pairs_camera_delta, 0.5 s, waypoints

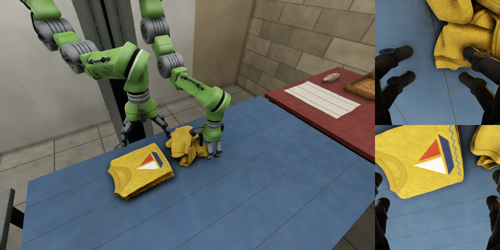R -141 35 580, -3 74 67, 96 -17 23, 126, tips 18 -74 147, 18 74 147, -18 74 147, -18 -74 147. L 90 105 731, -3 74 67, -29 -65 70, 58, tips 18 37 146, 18 -37 146, -18 -37 146, -18 37 147. Base. Camera 612, 2 -74 -67

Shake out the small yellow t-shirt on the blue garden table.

R: position x=+0 y=+0 z=+0 | L: position x=-2 y=+22 z=+20 rotation rx=-0.2 ry=+0.1 rz=-0.1 thumb thumb_x=+0 thumb_y=+0 thumb_z=+0 index index_x=+0 index_y=+0 index_z=+0 middle middle_x=+0 middle_y=+0 middle_z=+0 ring ring_x=+0 ring_y=+0 ring_z=+0
